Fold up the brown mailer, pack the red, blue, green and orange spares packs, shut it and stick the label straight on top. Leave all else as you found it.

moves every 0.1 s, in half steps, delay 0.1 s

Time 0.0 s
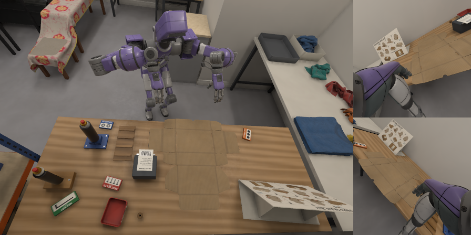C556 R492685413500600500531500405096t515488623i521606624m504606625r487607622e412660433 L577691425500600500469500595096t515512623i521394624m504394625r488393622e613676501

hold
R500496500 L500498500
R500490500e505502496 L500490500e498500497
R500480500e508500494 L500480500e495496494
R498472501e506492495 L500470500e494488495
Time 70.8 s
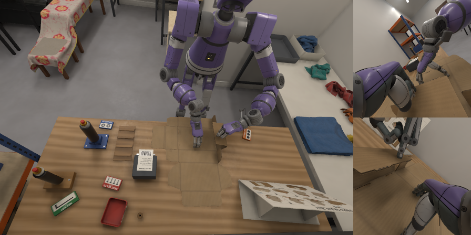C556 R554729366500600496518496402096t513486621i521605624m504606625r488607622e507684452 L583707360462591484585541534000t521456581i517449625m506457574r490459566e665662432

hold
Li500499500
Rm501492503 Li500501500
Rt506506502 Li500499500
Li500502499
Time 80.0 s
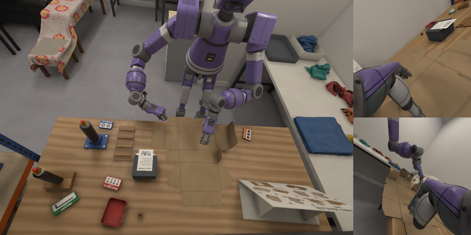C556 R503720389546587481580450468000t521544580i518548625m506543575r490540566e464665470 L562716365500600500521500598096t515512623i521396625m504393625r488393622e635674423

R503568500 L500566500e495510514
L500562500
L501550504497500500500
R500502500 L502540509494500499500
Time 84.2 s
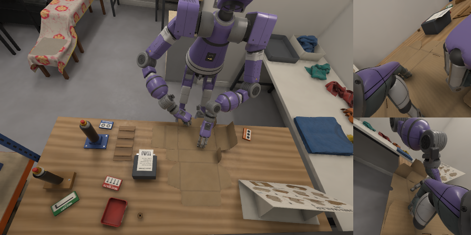C556 R540727389524597490590474464000t521544580i517549625m506543575r490540566e471669462 L562730366500600496522504597096t513514622i521396625m504392625r488393622e634677427

hold
Lt506493502
Lm500509502
hold
L504538509
Lm501509502
hold
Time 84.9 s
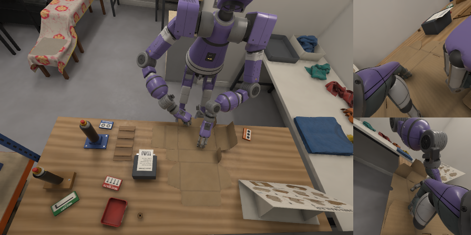C556 R540727389524597490590474464000t521544580i517548625m506543575r490540566e471669462 L562730365500600496521504598096t513515621i521396625m504393625r488393622e633677428

hold
hold
Lm501510502
hold
hold
hold
hold
hold
Lm501511502
hold
hold
hold
Lm502511502
hold
hold
hold
hold
Lm501512503
hold
hold
Lm501512502
hold
hold
hold
Ri499505501
Lm501512501
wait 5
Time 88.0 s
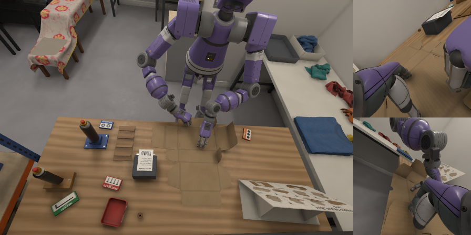C556 R540727389524597490590474464000t521544580i517548625m506543575r490540566e471669462 L562729365500600496521504598096t513515621i521396625m504396625r488393622e633677428

Lm501509502
R497504500 Lm501507502
R487474500i499506501 Lm501505502
R472436499499500498500 Lm501504502
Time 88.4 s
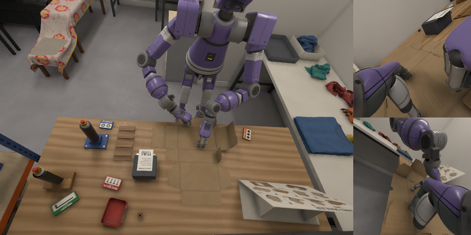C556 R539725390524597491590474464000t521544580i517549625m506543575r490540566e470669462 L562729366500600496521504598096t512514622i521396625m504399625r488393622e633677428

R456414491498500497500i500503501 Lm501503503
R445418486499500496500i500499500 Lm501501502
R432434479
R419454471499500496500i500498499 Lm501500501
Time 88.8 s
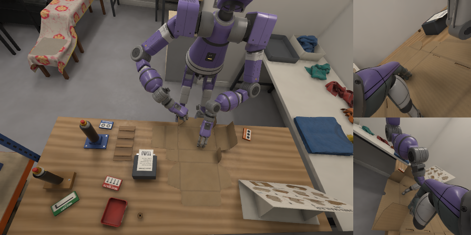C556 R528709387526596489589472464000t521544580i517549625m506543575r490540566e461660463 L562729366500600495521505598096t512514622i521396625m504399626r488393622e634677428

R406480468498506491500 Lm501499501
R402504468496514488500 Lm501498501
R401520471493518488500i500499500 L505532506502498499500m501497501
R402526473493518488500i500498500 L505522504504500499500m501496501
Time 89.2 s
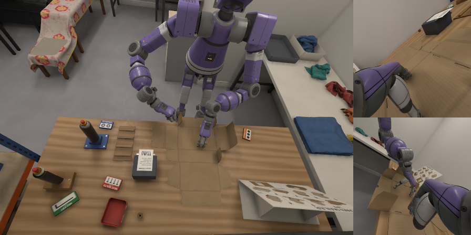C556 R509707381532593483584464459000t521544580i517548624m506543575r490540566e459657466 L562729366500600496521504598096t513513622i521396625m505397626r488393622e634677428

R401528471493518488500i500499500 L505512496506500501500m500496501
R403528470493518488500i500501500 L505502494508500501500m500496501
R411542467493516488500 L504492495507500500500m499495500
R428558467492512486500 L502484496t498501500
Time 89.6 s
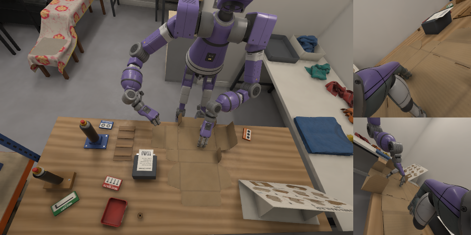C556 R489713375538589474574454451000t521544580i518546624m506543575r490540566e462661465 L562728365500600499522501598096t519507623i521396625m505393627r488393622e634677427

R453572470493508488500i500502501 L500484500t497503500m499499499
R476580478494502492500i500502501 Lm500501499
R491574484496500495500 L501502502t498502500
R498556491 Lt499502500
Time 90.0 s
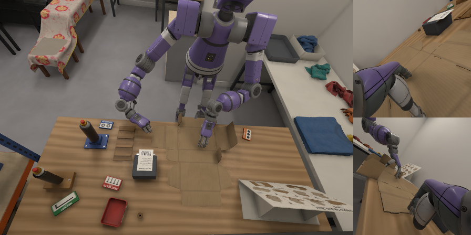C556 R482725369544584469569446452000t521544580i518547624m506543575r490540566e470666454 L562726365500600499522501598096t516511623i521396625m504393625r488393622e634676426

R504536499
R514520502
R520510503
R524508502i499500500
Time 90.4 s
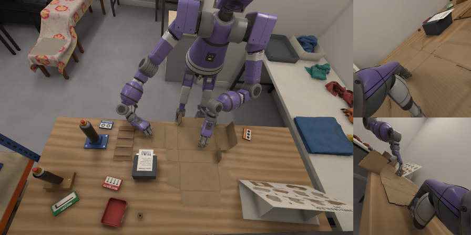C556 R484731369545584468568445452000t521544580i518548624m506543575r490540566e475667446 L562726365500600500522500598096t515512623i521396625m504393625r488393622e634676426

R524510502
R527510502
R522508503e498506517
R510506503i500501500
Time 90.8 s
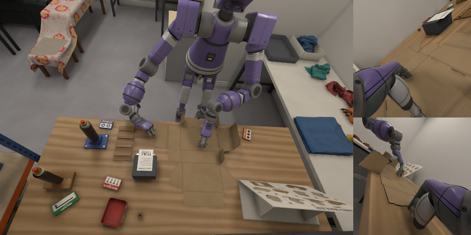C556 R489731368544584468568445452000t521544580i517547624m506543575r490540566e475669450 L562726365500600500522500598096t515512623i521396625m504393625r488393622e634676426

R502496499
R509472486503506500500
R525454469506512498500i499503501
R540460450508516497500i500502501
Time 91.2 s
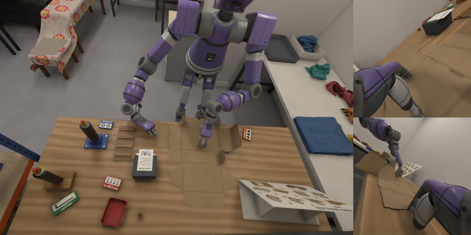C556 R491726365543584468566446448000t521544580i517546624m506543575r490540566e473668453 L562726365500600500522500598096t515512623i521396625m504393625r488393622e634676426

R552478436508520497500
R555488429508522497500
R553492431509522496500
R552490429509522496500
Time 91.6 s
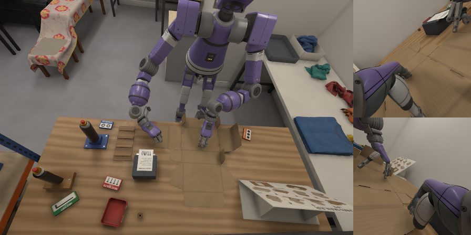C556 R502722351541585468556449435000t521544580i518548625m506543575r490540566e477670448 L562726365500600500522500598096t515512623i521396625m504393625r488393622e634676426

R548492437508518497500e521496462
R528496464504512499500
R507500490
hold
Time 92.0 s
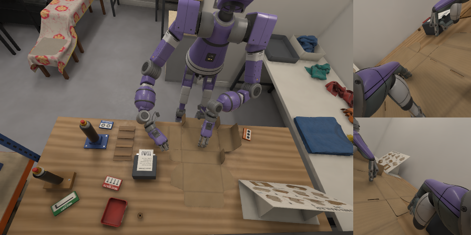C556 R508721342539586467549451428000t521544580i518548625m506543575r490540566e480669443 L562726365500600500522500598096t515512623i521396625m504393625r488393622e634676426

hold
R501502502
hold
R502524496500498500500 L515506496500502500500e515492496
R503554490500494500500 L533510491500504500500
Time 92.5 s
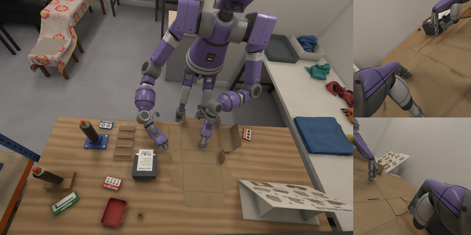C556 R508721342539586467549450428000t521544580i518548625m506543575r490540566e481669442 L563726365500600500522500598096t515512623i521396625m504393625r488393622e635676426

R506552491500494500500 L534520492
R505526496 L517528500503502500500
R500514500 L503530508
R501520502 L501538512504500499500
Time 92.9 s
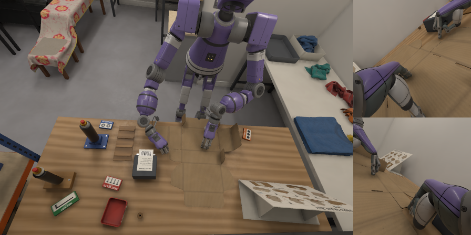C556 R509729341540586468551450430000t521544580i518548625m506543575r490540566e487669436 L568729364500600499524501597096t515512623i521396625m504394625r488393622e639675427

R506518498 L501540512
R508510497 Lm501501502
R515510496 L503538510
R520510497i499501500 Lt502500500m501501503
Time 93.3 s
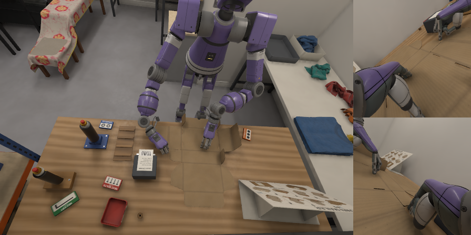C556 R510731342540586468551450430000t521544580i518547624m506543575r490540566e489669435 L567730364499600498523502597096t514512623i521396625m503393623r488393622e638675427

R520502497 Lm502501503
R517494500 Li501498499
R520478500i499500500 Lt503499500m503501503
R522462496i499502501 Lt504498501m503501504
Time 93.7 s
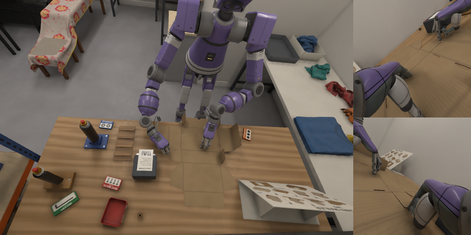C556 R511730342539586468551451430000t521544580i518543622m506543575r490540566e487671438 L567730364499600497523503597096t513513622i521396625m503394624r488393622e639676428

R526454495i499505502 Li500497499
R530460497i498507503 Lt504497501
R507494500i498508503 Lt504498501m503501503
R473542500i498510504
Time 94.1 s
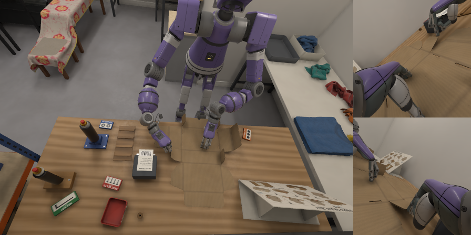C556 R514721341539586468551451430000t521544580i519540622m506543575r490540566e483670441 L567729364499600496523504597096t514513623i521396625m503393625r488393622e639676428

R468556497i498510503 Lt505498500
R484540495
R502520496i500501500 Lt504497501
R515508496 L502540509513500498500t506496502m502501502
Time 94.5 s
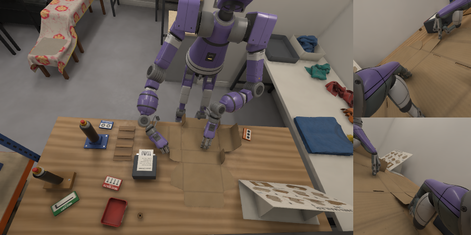C556 R510730342540586468551450430000t521544580i517548624m506543575r490540566e488670436 L568729364499600496523504597096t515513622i521395625m504393626r488393622e639676428

R522492496 Lt506495502
R522478496i500502501e480502520 Lt505495501
R535464497504498502500i500502501 Lt505494501m502501501
R554458495509498506500 Lt505494501
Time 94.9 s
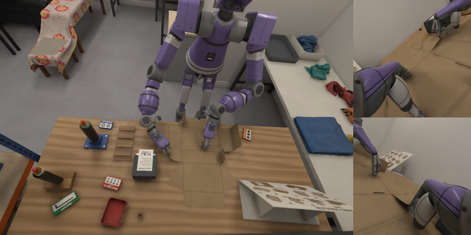C556 R512728341539586468551450430000t521544580i518544623m506543575r490540566e487670438 L567729364499600496523504597096t515513622i521395625m504393626r488393622e639676428

R567458493514498509500i499504501 Lt505495501
R580470493517496512500i499505502 Lt505496501m502503502
R579480489518496514500i499504501
R577490490520498517500 Lm502504503
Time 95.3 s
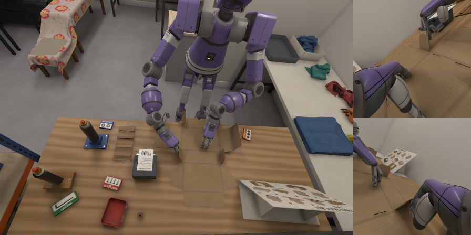C556 R527719341533592478556462427000t521544580i517546624m506543575r490540566e481665436 L568729364499600497523503597096t515512623i521395625m504392624r488393622e639676428

R570510490520498517500i499504501
R566528491520498517500 Lt505496501
R551542492518498514500i499505502 Lm502504503
R541548492516498511500
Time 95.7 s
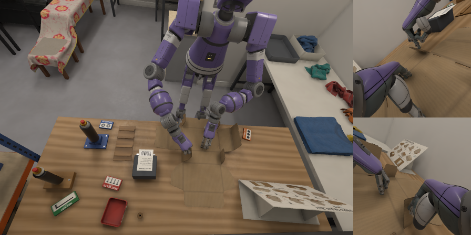C556 R540722341521597492561480423000t521544580i517547624m506543575r490540566e489663427 L568729364499600497523503597096t515512622i521395625m504393625r488393622e639676428

R525538494509498506500i499505501
R511520494
R500508497501500502500i499505501 Lm502505503
Ri499502501
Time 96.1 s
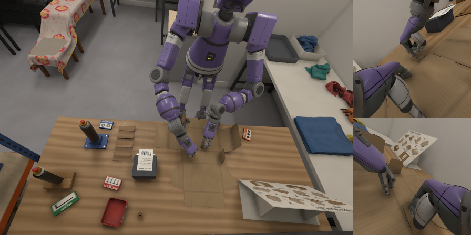C556 R545727340518598497563486423000t521544580i517549624m506543575r490540566e494663424 L568729364499600497523503597096t515512623i521395625m504393625r488393622e639676428

hold
hold
hold
Lm501506503
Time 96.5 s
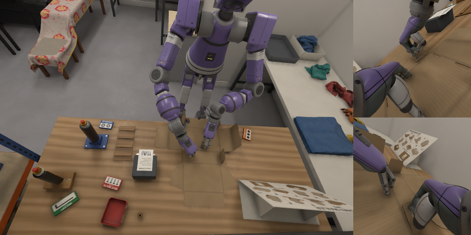C556 R545727340517598497562487423000t521544580i517548625m506543575r490540566e493663424 L568729364499600497523503597096t515512623i521395625m504393625r488393622e639676428

hold
Ri500502501
Lm501506504
Lt504496501
Lt504496500
Lm502506503
hold
Lt504495502
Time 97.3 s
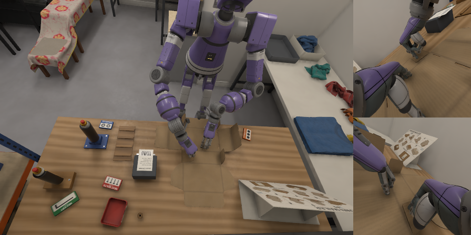C556 R545727340517598497562487423000t521544580i517548625m506543575r490540566e493663424 L568729364499600496523504597096t515512622i521395625m504393626r488393622e639676428

Ri499502500 Lt504495502
hold
Lm502506502
R490480500i499504501 L503540510510500497500
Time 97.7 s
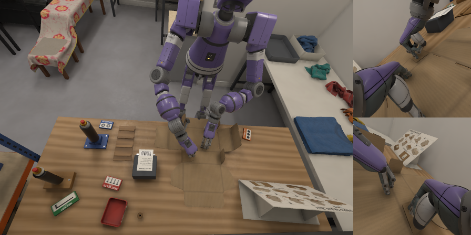C556 R545727340517598497562487423000t521544580i517547624m506543575r490540566e494663424 L567729364499600496523504597096t515513622i521395625m504394626r488393622e639676428

R476440501499500498500 L501540512506500498500
R457414502498500497500e431468514 Lt503494501
R444414512498500497500i499502501
R430432523498500497500i500502501
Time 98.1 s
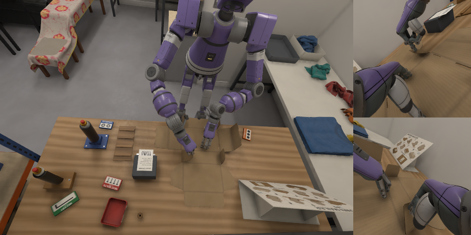C556 R539714341518598496562485423000t521544580i517548624m506543575r490540566e481658427 L567729364499600496523504597096t515513622i521395625m504393625r488393622e639676428

R417452532496498495500i500501500 Lt504495501
R409480542492494493500i500499500
R407502549486490491500
R408518554482486489500
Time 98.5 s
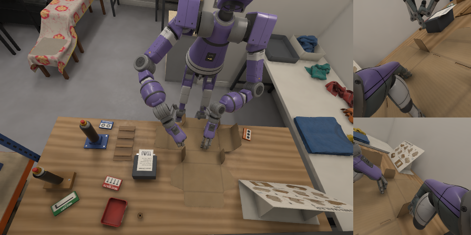C556 R522705349522597491564479426000t521544580i517547624m506543575r490540566e467655440 L567729364499600497523503597096t515513622i521395625m504393625r488393622e639676428

R408524554479484488500
R406528555479484488500
R409530555479484488500 Lm502507502
R412538553478486487500
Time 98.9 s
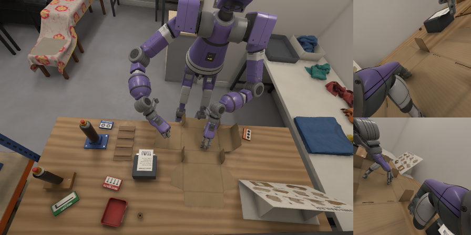C556 R503709361531593479569463437000t521544580i517548625m506543575r490540566e461658456 L567729364499600497523503597096t515513622i521395625m504393625r488393622e639676428

R422552546479488486500
R440574530483492488500
R462596513487496490500
R487588502494498492500
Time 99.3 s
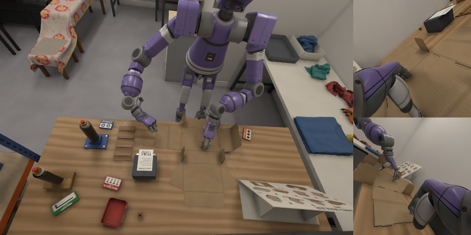C556 R488721369542585469568448449000t521544580i517548625m506543575r490540566e468666456 L567729364499600497523503597096t515513622i521395625m504393625r488393622e639676428

R500556497
R505528496
R508514497 Lm502507502
R516510498i500499500
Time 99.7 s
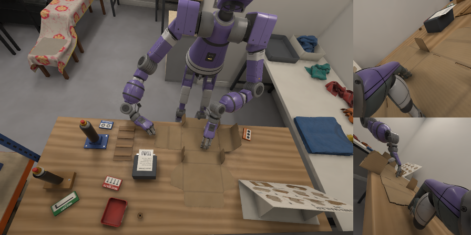C556 R488731369544583467567445450000t521544580i517548625m506543575r490540566e473668451 L567729364499600497523503597096t515513622i521395625m504393625r488393622e639676428

R523508498
R523504498 Lm502508503
R520496500e491498514
R521484502i500503501
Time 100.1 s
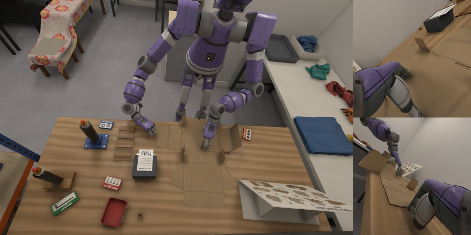C556 R490730369543584467567446450000t521544580i518543623m506543575r490540566e472668454 L567729364500600497523503597096t515513622i521395625m504393625r488393622e639676428

R520474500i499507503
R523468498i498509503
R526470498i498511504
R529472499i498509504
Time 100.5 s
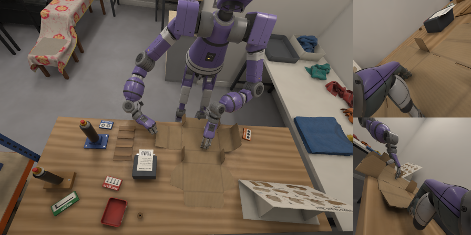C556 R491724369543584467567446450000t521544580i519539621m506543575r490540566e468666458 L567729364500600497523503597096t515513622i521395625m504393625r488393622e639676428

R530476500i498512505
R507506500
R470550500i498513505
R462566499i498513505
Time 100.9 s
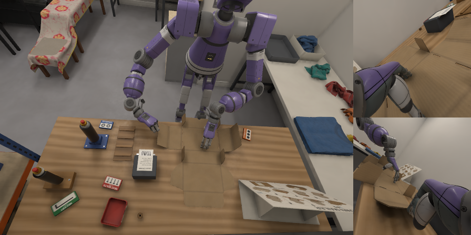C556 R492722370543584467568446450000t521544580i518542622m506543575r490540566e469666457 L567729364500600497523503597096t515513622i521395625m504393625r488393622e639676428

R482548496i498514504
R503526498i499506502
R518510497i500499500
R523494498i500501500
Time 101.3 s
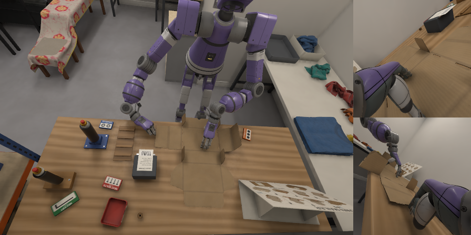C556 R488730369544584467567445450000t521544580i517551625m506543575r490540566e472668453 L567729364500600497523503597096t515513622i521395625m504393625r488393622e639676428

R525478496i499503501
R532456496i499505502e472486536 Lm502508503
R548432497
R567426500502498499500i498510504
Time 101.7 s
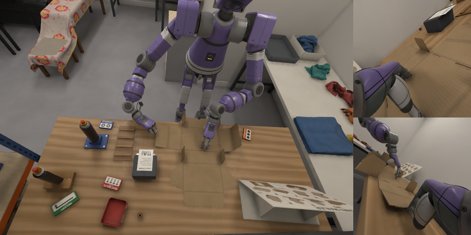C556 R492723369543584467567446450000t521544580i519540622m506543575r490540566e467665459 L567729364500600496523503597096t515513622i521395625m504393625r488393622e639676428

R584432500
R596446498503498500500i498511504
R595454494503500500500i499507502
R600468493505500504500e490484487
